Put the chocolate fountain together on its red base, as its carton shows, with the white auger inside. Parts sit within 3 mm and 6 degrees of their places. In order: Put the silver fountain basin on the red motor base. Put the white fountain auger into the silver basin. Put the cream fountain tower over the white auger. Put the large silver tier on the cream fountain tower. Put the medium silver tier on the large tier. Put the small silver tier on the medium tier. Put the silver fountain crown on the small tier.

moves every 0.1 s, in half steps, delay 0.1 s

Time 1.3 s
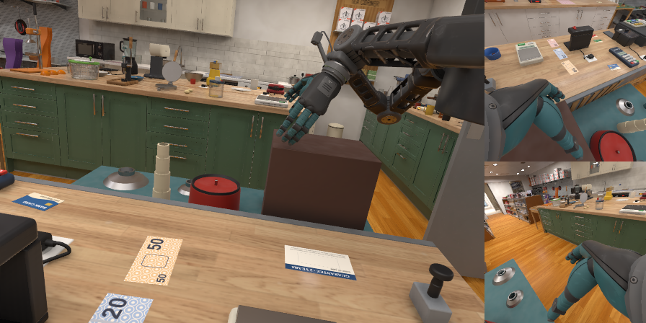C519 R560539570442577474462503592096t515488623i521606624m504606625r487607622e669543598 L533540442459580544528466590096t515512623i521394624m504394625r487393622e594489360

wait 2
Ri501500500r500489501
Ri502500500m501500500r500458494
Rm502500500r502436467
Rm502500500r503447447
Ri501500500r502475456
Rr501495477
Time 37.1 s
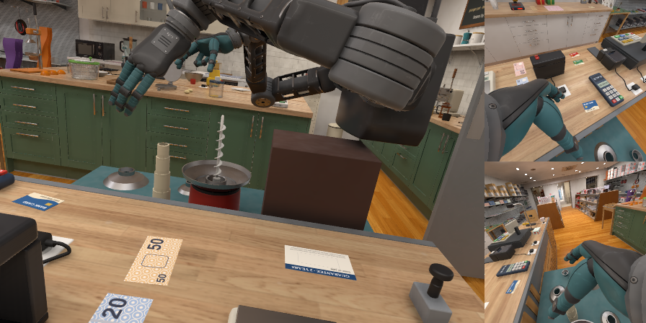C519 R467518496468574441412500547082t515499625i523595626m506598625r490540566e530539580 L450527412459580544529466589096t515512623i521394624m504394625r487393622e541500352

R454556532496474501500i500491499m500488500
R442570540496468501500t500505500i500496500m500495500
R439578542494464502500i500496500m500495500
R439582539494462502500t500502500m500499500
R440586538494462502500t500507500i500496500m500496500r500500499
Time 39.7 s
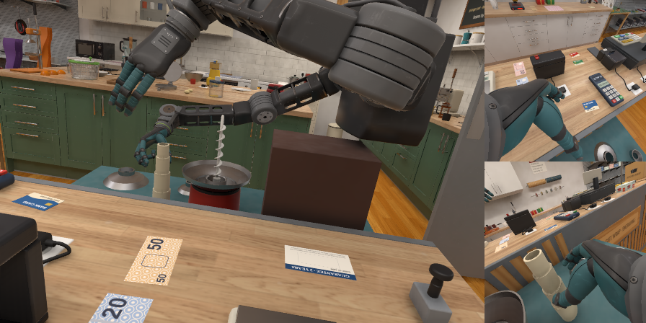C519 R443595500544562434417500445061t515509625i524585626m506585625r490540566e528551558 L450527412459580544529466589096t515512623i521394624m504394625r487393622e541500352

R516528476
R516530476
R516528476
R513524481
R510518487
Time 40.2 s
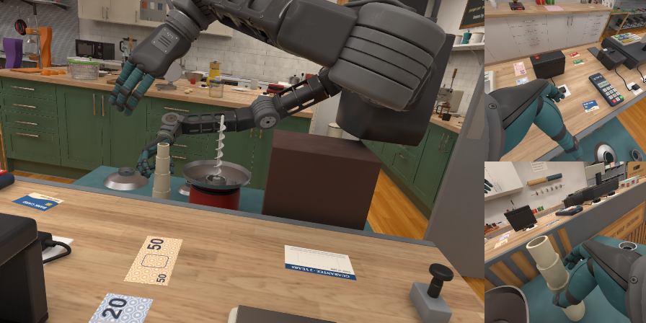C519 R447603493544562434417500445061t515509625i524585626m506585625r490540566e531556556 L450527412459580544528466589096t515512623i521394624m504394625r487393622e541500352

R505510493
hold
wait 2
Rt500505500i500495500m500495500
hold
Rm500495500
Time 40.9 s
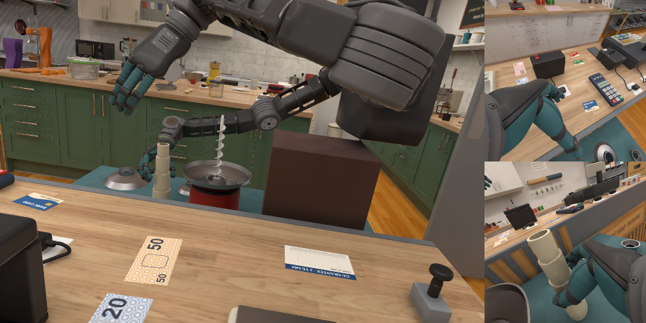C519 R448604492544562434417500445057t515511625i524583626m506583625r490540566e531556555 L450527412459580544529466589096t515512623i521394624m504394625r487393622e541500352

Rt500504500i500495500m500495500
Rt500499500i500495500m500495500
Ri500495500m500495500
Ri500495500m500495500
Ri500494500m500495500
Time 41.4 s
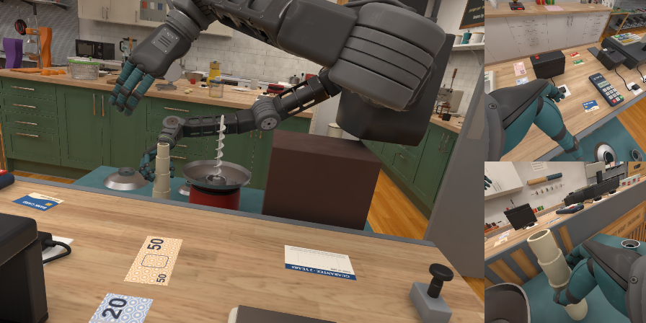C519 R448604493544562434417500445048t515512625i524575626m506575625r490540566e531556555 L450527412459580544529466589096t515512623i521394624m504394625r487393622e541500352

Ri500494500m500499500
Rt500509499i500496499m500497499r500500499
Rt502527495i499490497m500490496r500500497
Rt503542488i498483494m499482493
R500492500t504544486i497479494m499480492r500500497
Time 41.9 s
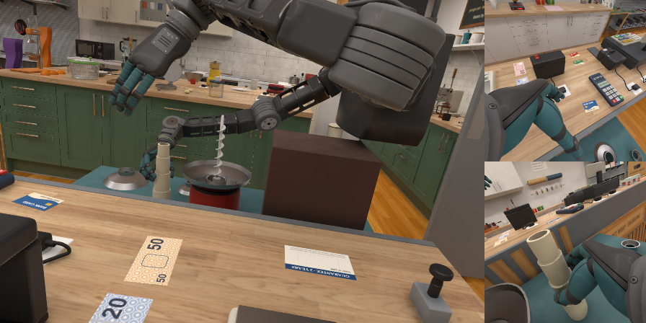C519 R448604492544562435417500445043t515514624i524572625m506573625r490540564e531556555 L450527412459580544529466589096t515512623i521394624m504394625r487393622e541500352

R500480500t504544485i497477493m499478492r500500497
R498458504e504498526
R498434510r500500497e504494539
R499410517500502500500r500500497e506492547
R501396520500504500500e509490550
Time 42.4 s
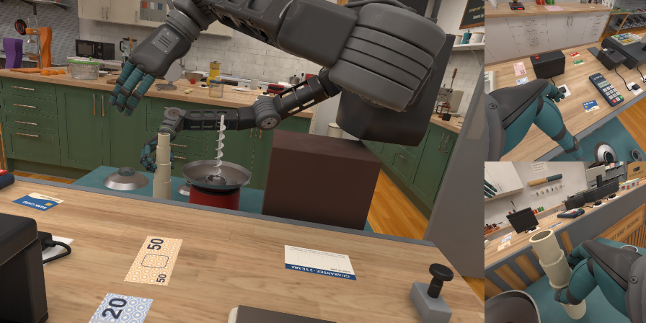C519 R448591494543562434416500445042t514515624i523572625m506573625r490540560e532556563 L450527412459580544529465589096t515512623i521394624m504394625r487393622e541500352

R505392522500506500500t506544485r500501497e510488552
R511390519498508501500e510488552
R516390518498510501500
R521392516499510498500r500501499
R526394515499512498500
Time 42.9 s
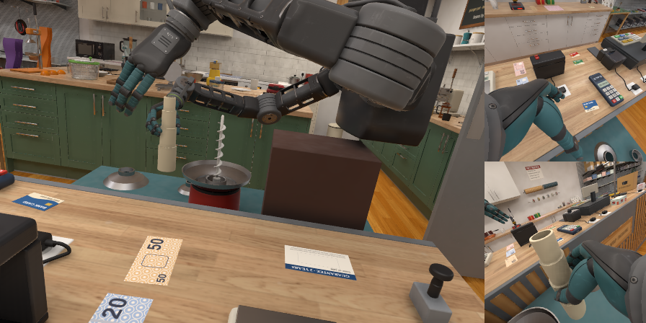C519 R451563499538562431412500452042t515515624i523572625m506572625r490541557e535552576 L450527412459580544529465589096t515512623i521394624m504394625r487393622e541500352

R532394512499516498500
R538396510500518500500r500501499
R543398508500518500500
R551400504497520500500e518474548
R557404501497524500500
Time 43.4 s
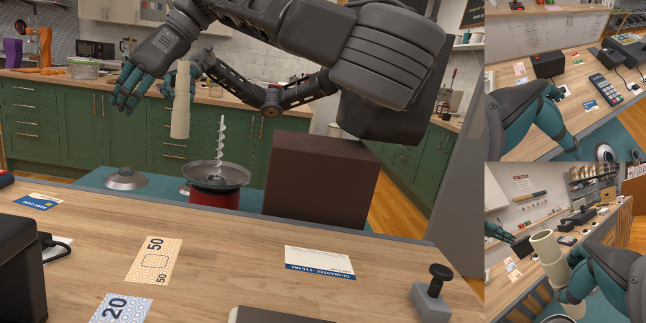C519 R461536501526562426406500467042t515515624i523572625m506572625r490543556e540547589 L450527412459580544529465589096t515512623i521394624m504394625r487393622e541500352

R564410498500526500500
R570414493500526500500
R578420486499528498500
R585432482499532498500
R587456481499532498500
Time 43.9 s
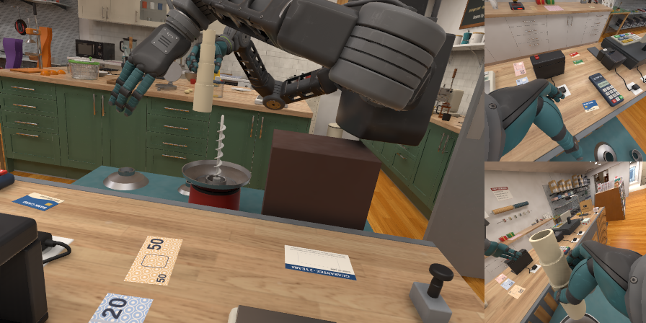C519 R480514498505562422400500493042t515515624i523572625m506572625r490543555e543540598 L450527412459580544529465589096t515512623i521394624m504394625r487393622e541500352

R582486479499530498500
R561510482499524498500
R531520490499514498500
R509518498500506500500
R500510500
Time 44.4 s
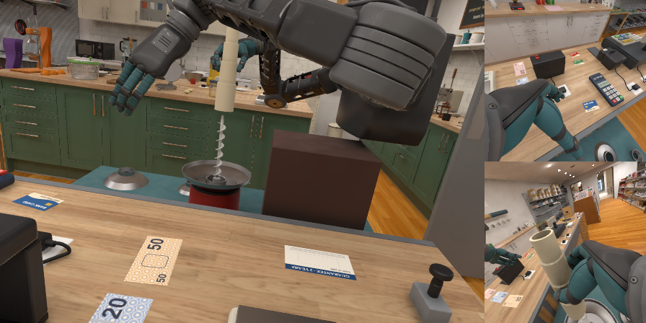C519 R492516495491562422401500512042t515515624i523572625m506572625r490543555e545541599 L450527412459580544528466589096t515512623i521394624m504394625r487393622e541500352

R500504500
hold
hold
hold
R494502500503500497500
R493510498507500496500
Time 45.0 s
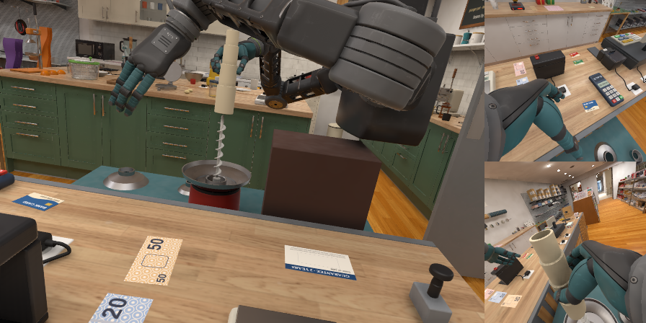C519 R492516495491562422401500511042t515515624i523572625m506572625r490543555e545541599 L450527412459580544529466589096t515512623i521394624m504394625r487393622e541500352

R493526498
R497542500
R500544500502500499500
R500540500
R498550501
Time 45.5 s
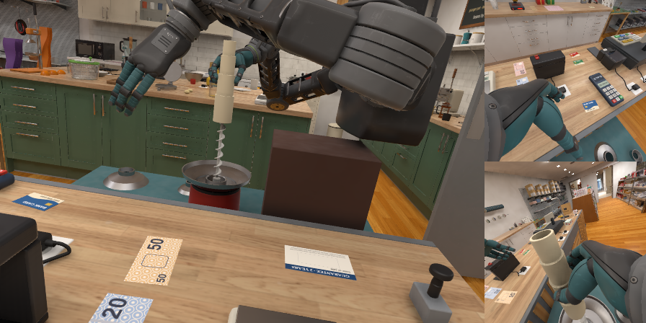C519 R491525494492565424401501511042t515515624i523572625m506572625r490543555e548544600 L450527412459580544529466589096t515512623i521394624m504394625r487393622e541500352

R498568501
R500582500
R500590500e546530513
R500592500e547528512
R500592500e543528508
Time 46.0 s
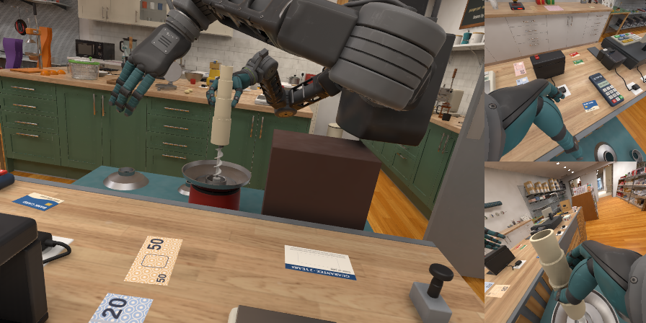C519 R491545494492565424401501511042t515515624i523572625m506572625r490543555e559552602 L450527412459580544528466589096t515512623i521394624m504394625r487393622e541500352

R500588500e541526505
R498584501t504544485e537524503
R498562501e527516501
R498538501
R500516500
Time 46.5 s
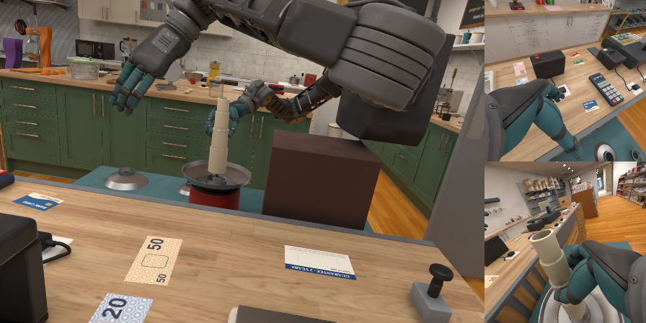C519 R491566494492565424401501511042t515515624i523572625m506572625r490543555e567557603 L450527412459580544529466589096t515512623i521394624m504394625r487393622e541500352

R500506500
hold
hold
hold
hold
hold
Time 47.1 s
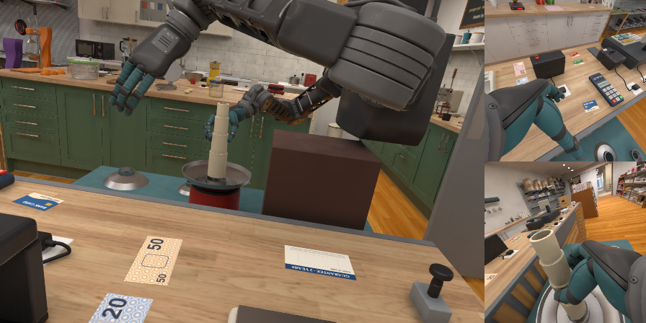C519 R491567494492565424401501511042t515515624i523572625m506572625r490543555e568558603 L450527412459580544529466589096t515512623i521394624m504394625r487393622e541500352

R498496501
hold
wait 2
R500508500
R501516502
R503522500
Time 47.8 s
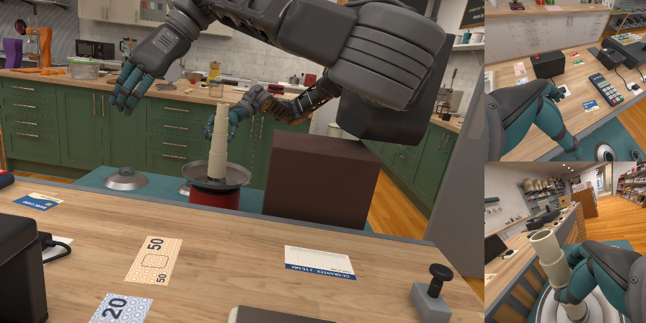C519 R491569494492565424401502511042t515515624i523572625m506572625r490543555e568558603 L450527412459580544529466589096t515512623i521394624m504394625r487393622e541500352

R500524500
R500528500
R500526500
R500516500
hold
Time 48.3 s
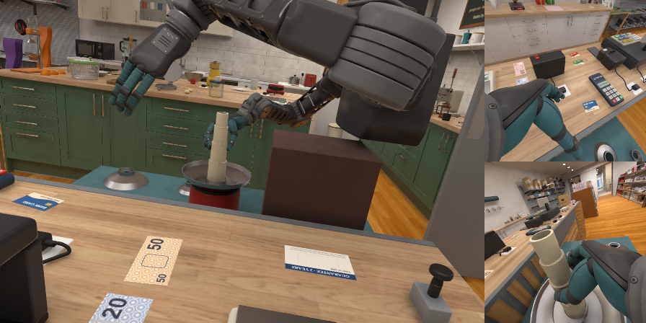C519 R492575494492565424401501511042t515515624i523572625m506572625r490543555e571560602 L450527412459580544528466589096t515512623i521394624m504394625r487393622e541500352

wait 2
R500500500t502524496i499489498m500489497
Rt500499500i500499500m500499500
Rt500498500i500502500m500502500
Rt500497500i500504500m500504500
Rt500493499i500511500m500511500r500499503
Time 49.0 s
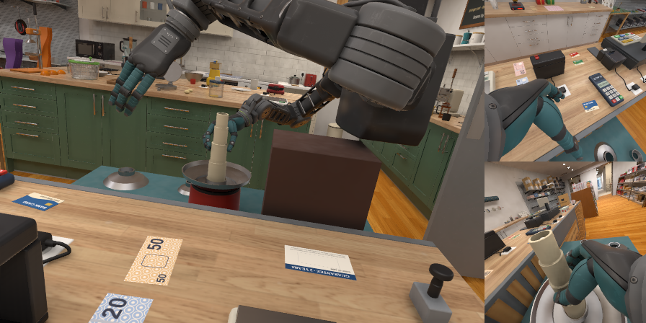C519 R491575494492565424401501511048t515512624i524574625m506575625r490543555e571560602 L450527412459580544529466589096t515512623i521394624m504394625r487393622e541500352

Rt500494500i500511500m500511500r500498506
Rt500498500i500507500m500507500r500497507
Rt500502500m500501500r500498506
R501498507m500499500r500500505
R502494517t501503500
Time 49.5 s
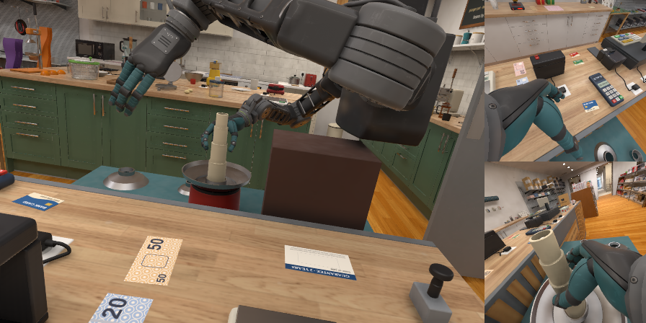C519 R492575495492565424401501511060t515509624i524584625m506584625r490540564e571560602 L450527412459580544529466589096t515512623i521394624m504394625r487393622e541500352

R503490529
R504484541r500500501
R503480550500502500500
R502480551
R484486548500510500500e512468526
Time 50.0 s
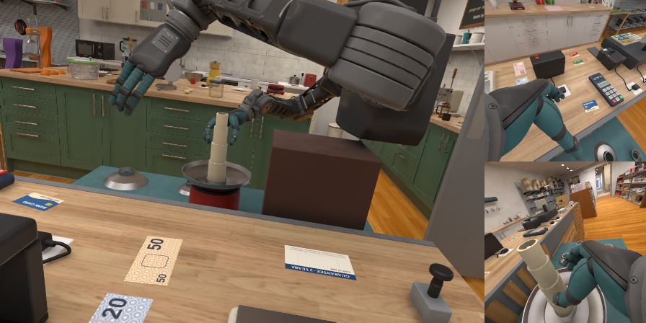C519 R492571506491565425401501512058t515510624i524584625m506583625r490540566e576552611 L450527412459580544529465589096t515512623i521394624m504394625r487393622e541500352

R453494543500522500500
R425500538498530501500
R408506531498534501500
R404510527498536501500
R402512524498538501500e457542447
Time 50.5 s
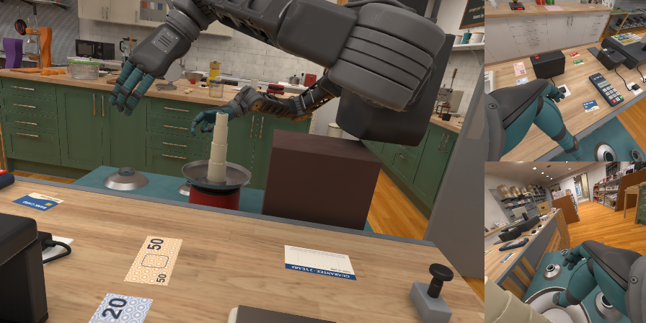C519 R473571515472564429407501537058t515510624i524584625m506583625r490540566e571557605 L450527412459580544528466589096t515512623i521394624m504394625r487393622e541500352

R400512522498538501500
R399512521498538501500
R401514519500538500500
R402514518501538502500e444522429
R405512515500536503500e444514432
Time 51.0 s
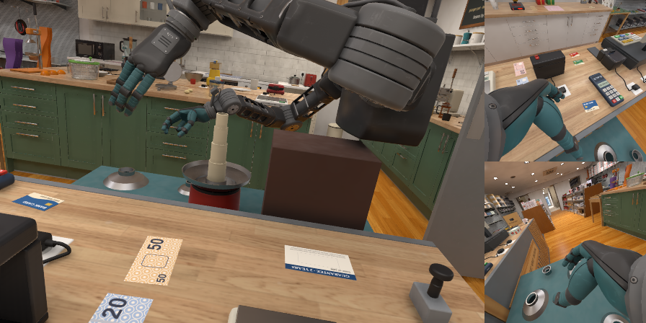C519 R446575522450564441425501566058t515510624i524584625m506583625r490540566e558565589 L450527412459580544528466589096t515512623i521394624m504394625r487393622e541500352

R412510515500534503500e447508435
R430510510500526503500
R453506506501518502500
R474504504500510500500
hold
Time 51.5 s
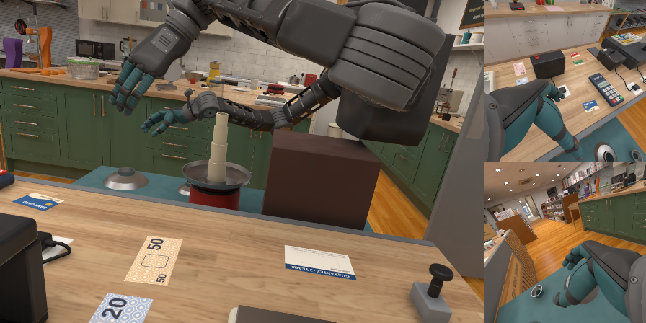C519 R429577525438563452439501580058t515510624i524584625m506583625r490540566e548566577 L450527412459580544528466589096t515512623i521394624m504394625r487393622e541500352

R498500501500502500500
hold
hold
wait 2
R500502500
hold
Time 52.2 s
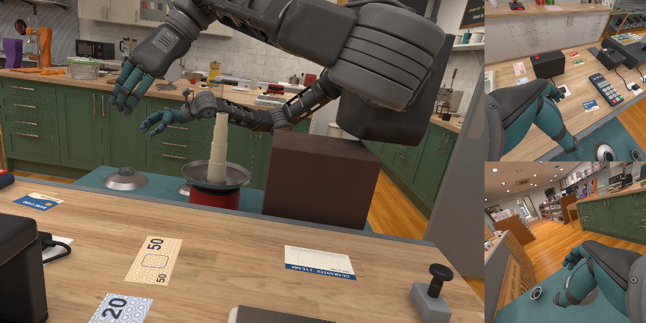C519 R429577525438563453440501580058t515510624i524584625m506583625r490540566e548566576 L450527412459580544529466589096t515512623i521394624m504394625r487393622e541500352

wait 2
Rt500499500i500501500m500499500
Rt500495501i498506501m499490497
Rt500487501i495514501m499471481
Rt500481499i494516499m499465462
Rt500483498i494515497m500472459
Rt500489498m501487471
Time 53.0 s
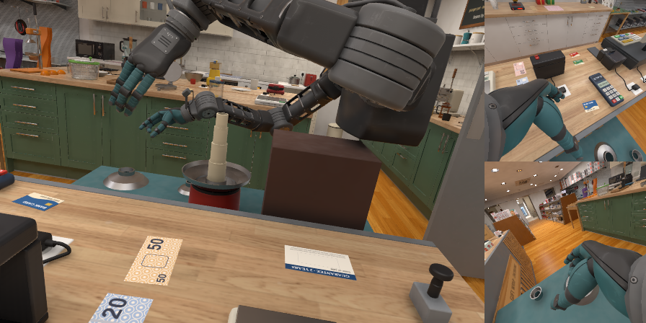C519 R429577525438563453440501580064t515495625i519599626m505550598r490540566e548566576 L450527412459580544529466589096t515512623i521394624m504394625r487393622e541500352

Rm501496485
Rm501499492
hold
Ri499500500
hold
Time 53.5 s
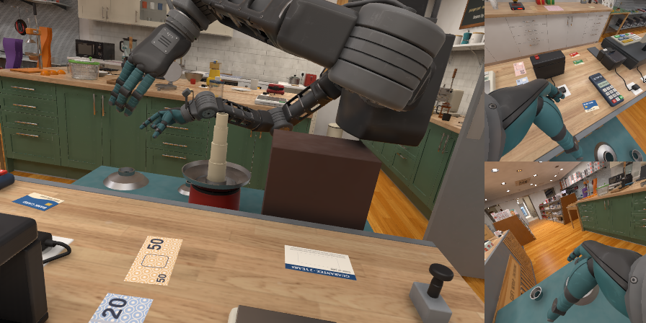C519 R429577525438563453440501580072t515488623i515606623m506543574r490540566e548566576 L450527412459580544529466589096t515512623i521394624m504394625r487393622e541500352

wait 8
B505500496
B516500487
B526500478
B527500477
B516500486
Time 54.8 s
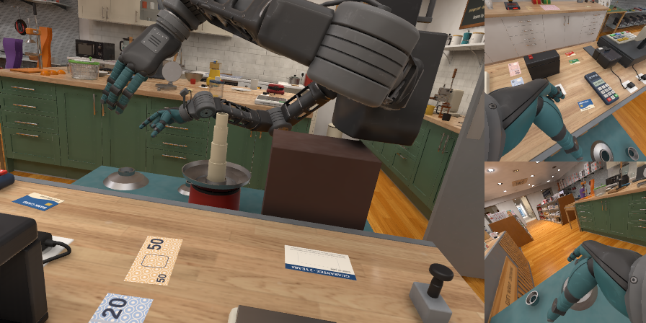C519 R424577533436563456444501583072t515488623i515605623m506543574r490540566e545566580 L440527419461580546532466588096t515512623i521394624m504394625r487393622e526500356

hold
hold
hold
hold
hold
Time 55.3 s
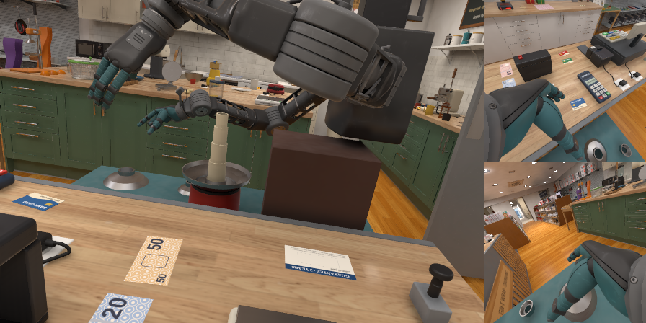C519 R422577536435563457445501583072t515488623i515605623m506543574r490540566e544566580 L437527422462580546534466588096t515512623i521394624m504394625r487393622e524500356

hold
hold
hold
hold
hold
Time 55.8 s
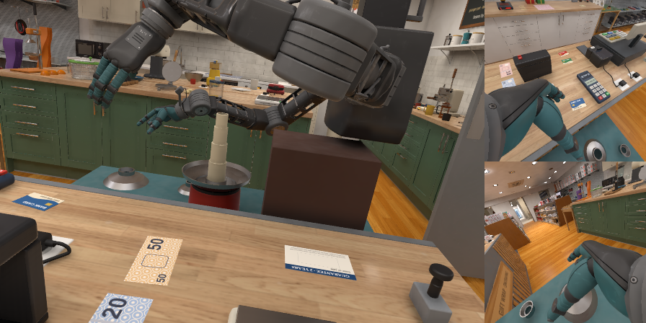C519 R422577536435563457445501583072t515488623i515605623m506543574r490540566e544566580 L437527422461580546534466588096t515512623i521394624m504394625r487393622e524500356

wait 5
R497508503t500502501i500496502
R492522507500502500500t500512501i500489502
R484542512500506500500i500486502
R476560515500506503500t500513501i500488501
R470576520500508503500i500496500
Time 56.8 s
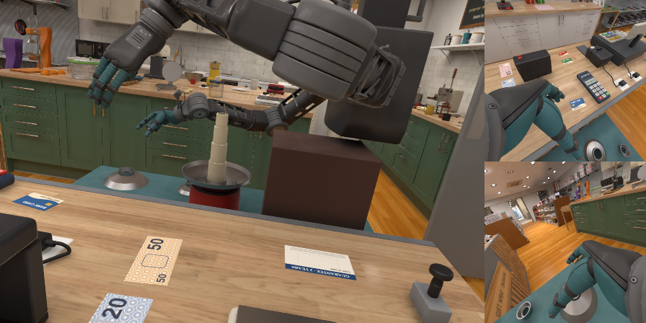C519 R420583538434563458447501585055t515498626i515593626m506543574r490540566e544567578 L437527422461580546534466588096t515512623i521394624m504394625r487393622e524500356

R468586527498510501500t500500499i500501500e492508472
R467592526498510501500t500507501i501488500m500500499r500500499e485504468
R467590523501510502500t500502500i500498500m500500501r500499500e482502460
R471584515501510502500t501516500i501486500m500500499r500500499e478500456
R475572511500508500500t500498499i500505499m500500501r500500501
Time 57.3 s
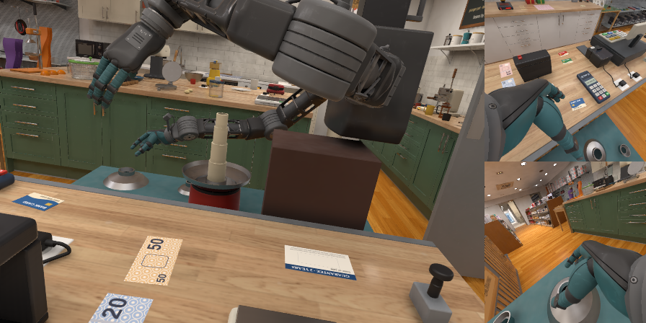C519 R411606544430562464454500589043t515506625i515585626m506543574r490540566e540569568 L437527422461580546534466588096t515512623i521394624m504394625r487393622e524500356

R483550504500506500500
R490530501t499492499
R496514498
hold
R498500501
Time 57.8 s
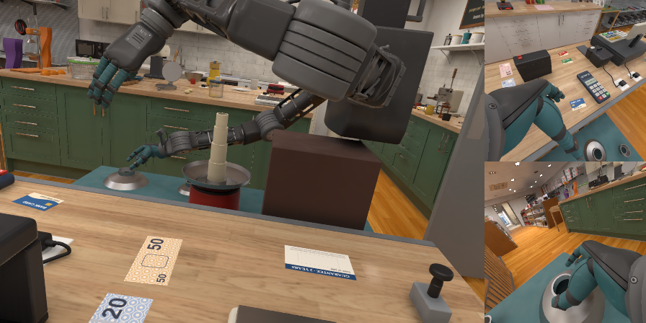C519 R408616545429561466457500590047t515504624i515589625m506543575r490540566e537568563 L437527422461580546534466588096t515512623i521394624m504394625r487393622e524500356

hold
hold
hold
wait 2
R500506503
R498514504
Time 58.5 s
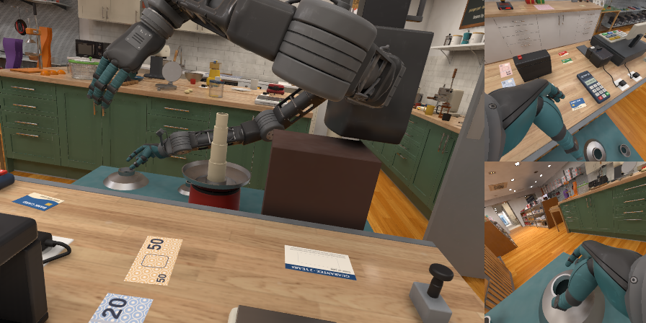C519 R407617546429562466457500590047t515504624i515589625m506543575r490540566e537568563 L437527422461580546534466588096t515512623i521394624m504394625r487393622e524500356

R494526502
R490534498
R489530496
R492522497
R496512498
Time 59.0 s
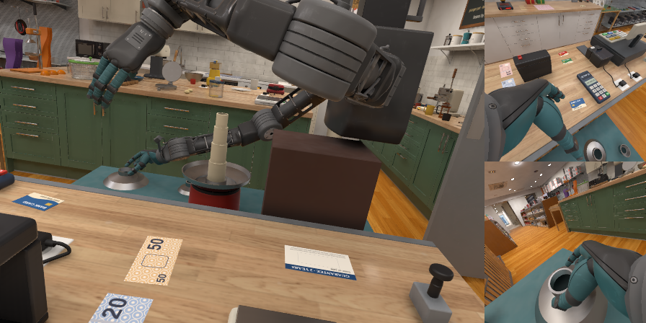C519 R405624546429561466457500590047t515504624i515589625m506543575r490540566e534566557 L437527422461580546534466588096t515512623i521394624m504394625r487393622e524500356

hold
hold
hold
Rt500507500i499493500
hold
hold
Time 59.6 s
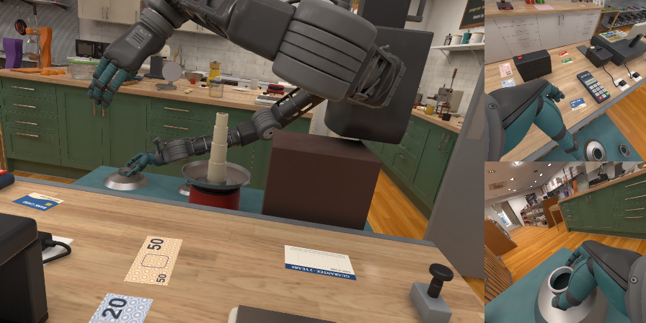C519 R405624545429561466457500590040t515509624i515584625m506543575r490540566e533566557 L437527422461580546534466588096t515512623i521394624m504394625r487393622e524500356

Rt500505500i500494500
Rt500499500
Rt501503500i501496500
Rt501512499i501489499m500500497r500500498
Rt501522497i502481497r500500497
R500494500t501525497i502478497m500500497
R500482500t501525496i502476496m500500497r500500497
